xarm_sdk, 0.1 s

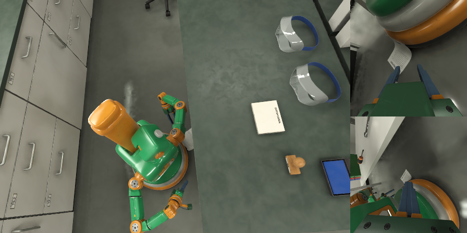R 274 4 294, -18 69 -70, 17 -68 -72, 0. L -95 291 104, 65 -29 -71, -75 -43 -51, 48. Camera 407 18 1610, -33 19 -93, 75 64 -13
right.set_servo_cartesian([273.9, 4.1, 293.7, -134.2, 0.2, 14.4])
right.set_gripper_position(0)
left.set_servo_cartesian([-95.5, 290.6, 104.2, -144.3, -29.6, -79.6])
left.set_gripper_position(506)

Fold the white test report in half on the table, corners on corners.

right.set_servo_cartesian([274.0, 4.1, 293.5, -134.1, 0.2, 14.4])
right.set_gripper_position(3)
left.set_servo_cartesian([-90.0, 288.0, 104.3, -145.9, -35.6, -71.7])
